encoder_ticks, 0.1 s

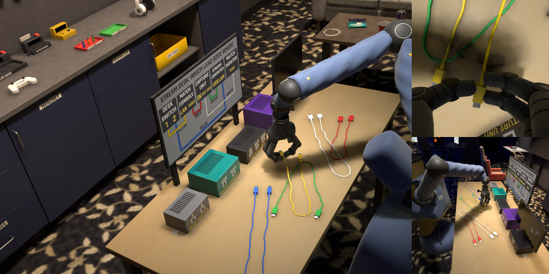R joints 141 26 -121 115 -66 36 107, 655 -90 839, 3 -1 -100, 38 93 0, 8, tips 0 -17 158, 15 13 159, -15 14 160. Torso joints 301. Base. Camera -437 959 2022, 69 -44 -57, -61 -78 -13
3650,2341,672,3358,1293,2458,3263,8,0,-17,158,15,13,159,-15,14,160,301,0,0,2048

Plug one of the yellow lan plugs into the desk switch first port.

3689,2318,695,3336,1280,2516,3228,0,0,-3,149,15,2,154,-15,0,153,301,0,0,2048
